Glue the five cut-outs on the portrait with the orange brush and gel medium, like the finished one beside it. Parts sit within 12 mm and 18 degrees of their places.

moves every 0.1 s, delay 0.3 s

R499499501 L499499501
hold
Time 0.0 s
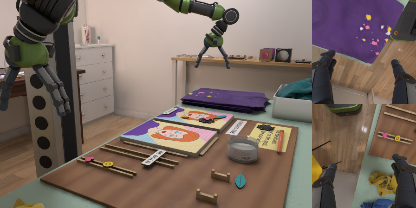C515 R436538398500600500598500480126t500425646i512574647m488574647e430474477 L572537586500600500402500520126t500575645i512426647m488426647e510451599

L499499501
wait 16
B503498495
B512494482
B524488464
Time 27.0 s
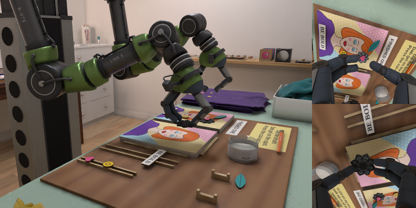C515 R519558426501600500423500564038t500472629i512528631m488528631e425532447 L551549486500600500594500466022t500520629i512481630m488481630e473533537

hold
hold
hold
hold
R500500501
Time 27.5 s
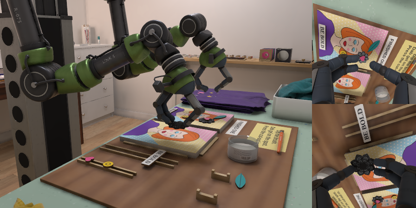C515 R518558425501600500424500565038t500472629i512528631m488528631e424532447 L551549486500600500594500466022t500520629i512481630m488481630e473533537

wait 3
B500499500
B499491500
B499476500
B499460500
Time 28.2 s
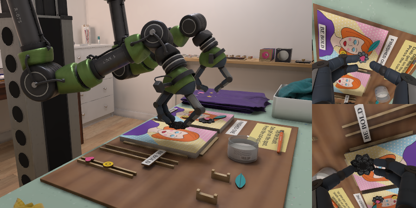C515 R518558426500600500424500565038t500472629i512528631m488528631e424532447 L551549486500600500594500466022t500520629i512481630m488481630e473533537

B499449500
B498445500
B498449500
B499461500
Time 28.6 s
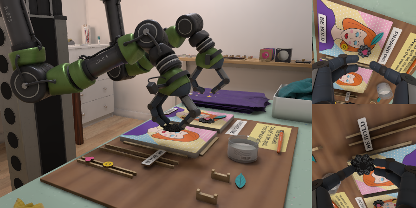C515 R511558414500600500424500565038t500472629i512528631m488528631e416532435 L544549474500600500594500466022t500520629i512481630m488481630e465533525

B499478500
hold
hold
hold
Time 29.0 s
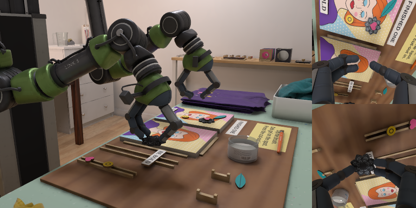C515 R501558398501600501424500565038t500472629i512528631m488528631e407532420 L534548458500600501594500466022t500520629i512481630m488481630e456533510

hold
hold
hold
hold
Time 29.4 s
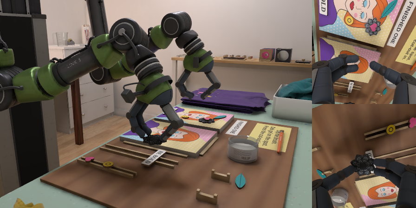C515 R502558400500600500424500565038t500472629i512528631m488528631e408532421 L535549460500600500594500466022t500520629i512481630m488481630e456533511

hold
hold
hold
hold
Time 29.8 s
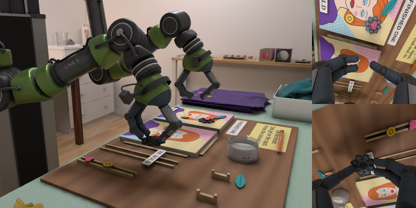C515 R501558399501600500424500565038t500472629i512528631m488528631e407532420 L535549460500600500594500466022t500520629i512481630m488481630e456533511

hold
L506500498
L515502495
L529505489
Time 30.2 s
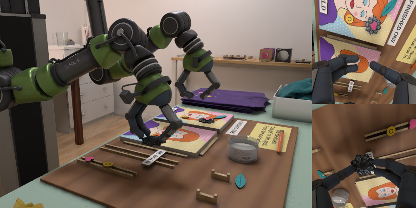C515 R501558399501600500424500565038t500472629i512528631m488528631e407532420 L535549460500600500594500466022t500520629i512481630m488481630e456533511

L542507484
L553509479
L559510477
L562511476
